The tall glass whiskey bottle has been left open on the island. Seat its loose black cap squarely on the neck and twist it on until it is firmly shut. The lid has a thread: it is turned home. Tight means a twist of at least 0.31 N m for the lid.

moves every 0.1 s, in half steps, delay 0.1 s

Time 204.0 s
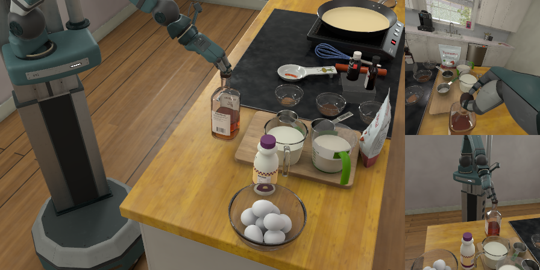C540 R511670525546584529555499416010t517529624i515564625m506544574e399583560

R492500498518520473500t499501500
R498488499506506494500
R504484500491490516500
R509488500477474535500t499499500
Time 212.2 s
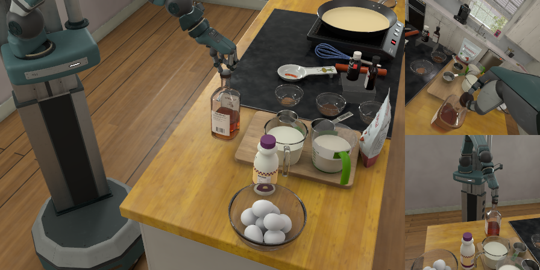C540 R512670526511599512585497448006t508534623i517564625m507545563e404587559

R497566501515520497500
R497566501515518497500
R497566501512514500500
R500566500511510501500
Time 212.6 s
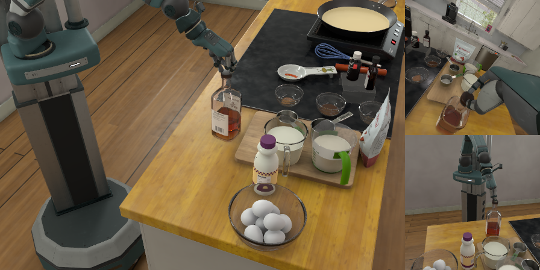C540 R512670526518597518578496438005t509536622i517566626m507545563e403586559

hold
hold
hold
R499546497500496512500t503506499
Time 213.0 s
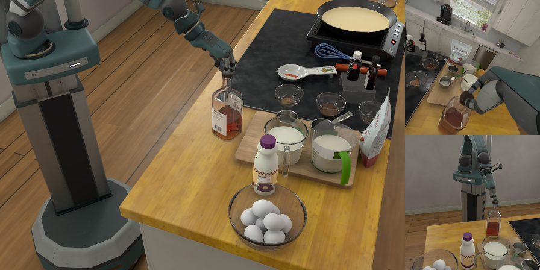C540 R512670526523595520575496434005t513536623i517566626m507545563e403585559

R499526497497490514500t503502500i500490498m500499502
R502508497495490513500t502494501i499498499m500500506
R501494498496490511500t501489501i498505500m499499510
R497484501t501489501i499507500m499499509
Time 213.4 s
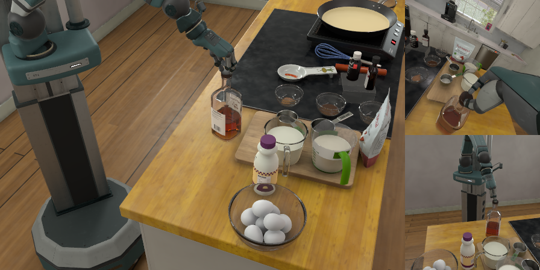C540 R512670526516597519578499438006t514533624i516564625m507544565e403585559

R499478502t500491500i499508500
Rt500496500i500503500m500500502
Rt500499500
R501502498
